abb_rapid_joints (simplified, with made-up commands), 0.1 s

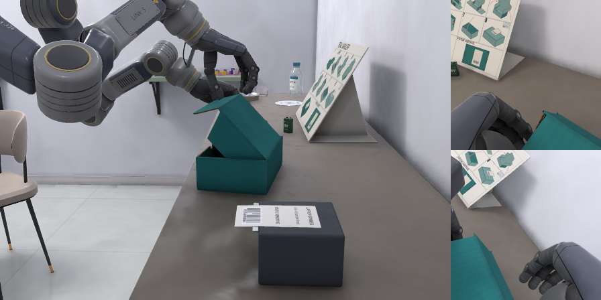R joints 5 68 -65 88 36 -76 39, 522 98 198, 14 9 -99, 83 53 17, 40, tips 15 19 125, 21 74 126, 4 74 126, -13 75 122, -27 77 109. L joints 75 29 -85 115 4 -70 89, 514 225 107, 51 -41 -76, -62 -78 0, 1, tips 15 -38 125, 21 -57 126, 4 -51 124, -13 -59 121, -28 -50 109. Torso joints 624. Base. Camera 691 -909 342, -17 95 -26, 98 18 -1
T_ROB_R: MoveAbsJ [4.6,68.4,-64.8,87.8,36.1,-76.4,38.6], v10, fine, tool0;
T_ROB_R: g_MoveTo 39.8;
T_ROB_R: Set_thumb [15.0,19.5,124.5];
T_ROB_R: Set_index [21.0,74.2,125.5];
T_ROB_R: Set_middle [3.9,74.4,125.7];
T_ROB_R: Set_ring [-12.7,74.9,121.5];
T_ROB_R: Set_little [-27.3,76.7,109.3];
T_ROB_L: MoveAbsJ [75.1,28.8,-85.4,115.2,3.6,-69.8,88.5], v10, fine, tool0;
T_ROB_L: g_MoveTo 1.0;
T_ROB_L: Set_thumb [15.3,-37.6,124.9];
T_ROB_L: Set_index [21.2,-56.6,125.7];
T_ROB_L: Set_middle [4.2,-50.7,124.4];
T_ROB_L: Set_ring [-12.5,-59.2,120.7];
T_ROB_L: Set_little [-27.9,-50.1,109.3];
Set_torso [624.3];
Set_base [0.0,0.0,0.0];

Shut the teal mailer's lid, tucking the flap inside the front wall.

T_ROB_R: MoveAbsJ [4.4,68.1,-65.1,88.7,34.7,-77.4,40.6], v40, fine, tool0;
T_ROB_R: Set_thumb [15.2,19.6,124.5];
T_ROB_R: Set_index [20.9,74.7,125.5];
T_ROB_R: Set_middle [3.9,74.5,125.7];
T_ROB_R: Set_ring [-12.7,75.0,121.5];
T_ROB_R: Set_little [-27.3,76.9,109.3];
T_ROB_L: MoveAbsJ [75.0,29.0,-85.3,115.0,3.8,-69.8,88.4], v20, fine, tool0;
T_ROB_L: g_MoveTo 0.0;
T_ROB_L: Set_thumb [12.4,-48.6,121.4];
T_ROB_L: Set_index [20.2,-46.6,121.7];
T_ROB_L: Set_middle [4.4,-49.5,123.4];
T_ROB_L: Set_ring [-12.4,-59.5,121.3];
T_ROB_L: Set_little [-27.8,-50.1,109.3];
Set_base [0.1,0.0,0.0];
